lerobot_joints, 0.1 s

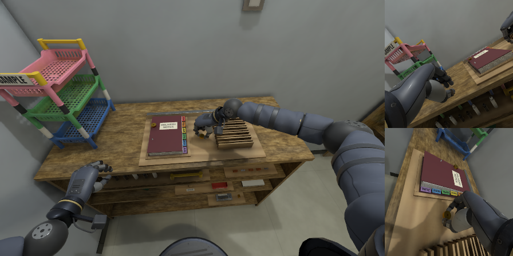R joints 67 40 -85 87 82 -43 -15, 577 -116 42, 1 0 -100, 53 85 1, 9, tips 15 30 124, 15 64 125, 7 44 64, -10 41 57, -21 41 52. L joints -7 78 -45 140 -42 -52 107, 406 247 102, 55 -14 -82, -83 4 -56, 8, tips 15 -35 124, 21 -58 126, 4 -58 125, -12 -59 122, -28 -61 109. Torso joints 703. Base. Head -8 48. Camera 128 -10 612, 66 -9 -75, -13 -99 0
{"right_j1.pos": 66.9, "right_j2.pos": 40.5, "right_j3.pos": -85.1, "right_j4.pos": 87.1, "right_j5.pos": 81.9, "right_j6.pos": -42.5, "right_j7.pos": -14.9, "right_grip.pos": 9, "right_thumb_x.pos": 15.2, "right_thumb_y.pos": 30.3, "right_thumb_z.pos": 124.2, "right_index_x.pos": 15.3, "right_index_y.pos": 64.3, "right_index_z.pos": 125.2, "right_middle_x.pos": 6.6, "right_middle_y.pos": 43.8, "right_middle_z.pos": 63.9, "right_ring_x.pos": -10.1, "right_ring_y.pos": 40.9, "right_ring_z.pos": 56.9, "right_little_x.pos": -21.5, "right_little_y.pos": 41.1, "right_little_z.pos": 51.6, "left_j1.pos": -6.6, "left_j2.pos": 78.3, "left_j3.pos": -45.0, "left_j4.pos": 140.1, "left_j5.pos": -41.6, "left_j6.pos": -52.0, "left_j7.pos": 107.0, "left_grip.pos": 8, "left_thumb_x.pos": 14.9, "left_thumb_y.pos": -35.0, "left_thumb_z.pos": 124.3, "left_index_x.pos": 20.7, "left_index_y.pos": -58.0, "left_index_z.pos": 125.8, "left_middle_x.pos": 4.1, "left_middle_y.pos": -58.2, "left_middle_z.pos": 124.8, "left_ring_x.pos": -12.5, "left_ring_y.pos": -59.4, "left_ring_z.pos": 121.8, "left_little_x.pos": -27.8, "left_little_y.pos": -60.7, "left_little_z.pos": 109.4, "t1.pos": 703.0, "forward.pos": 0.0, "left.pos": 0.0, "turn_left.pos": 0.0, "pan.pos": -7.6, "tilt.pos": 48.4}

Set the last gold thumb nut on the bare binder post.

{"right_j1.pos": 69.9, "right_j2.pos": 40.5, "right_j3.pos": -84.7, "right_j4.pos": 89.5, "right_j5.pos": 81.8, "right_j6.pos": -45.4, "right_j7.pos": -11.6, "right_grip.pos": 0, "right_thumb_x.pos": 16.2, "right_thumb_y.pos": 43.8, "right_thumb_z.pos": 120.4, "right_index_x.pos": 17.3, "right_index_y.pos": 50.9, "right_index_z.pos": 121.4, "right_middle_x.pos": 6.6, "right_middle_y.pos": 44.3, "right_middle_z.pos": 62.8, "right_ring_x.pos": -10.3, "right_ring_y.pos": 42.1, "right_ring_z.pos": 56.2, "right_little_x.pos": -20.9, "right_little_y.pos": 40.9, "right_little_z.pos": 51.5, "left_j1.pos": -6.6, "left_j2.pos": 78.4, "left_j3.pos": -45.0, "left_j4.pos": 140.0, "left_j5.pos": -41.6, "left_j6.pos": -51.9, "left_j7.pos": 107.2, "left_grip.pos": 8, "left_thumb_x.pos": 14.8, "left_thumb_y.pos": -35.4, "left_thumb_z.pos": 124.2, "left_index_x.pos": 21.0, "left_index_y.pos": -57.1, "left_index_z.pos": 125.0, "left_middle_x.pos": 4.1, "left_middle_y.pos": -58.1, "left_middle_z.pos": 125.2, "left_ring_x.pos": -12.5, "left_ring_y.pos": -60.0, "left_ring_z.pos": 121.7, "left_little_x.pos": -27.7, "left_little_y.pos": -60.7, "left_little_z.pos": 109.4, "t1.pos": 702.9, "forward.pos": -0.1, "left.pos": 0.0, "turn_left.pos": 0.0, "pan.pos": -7.6, "tilt.pos": 48.3}
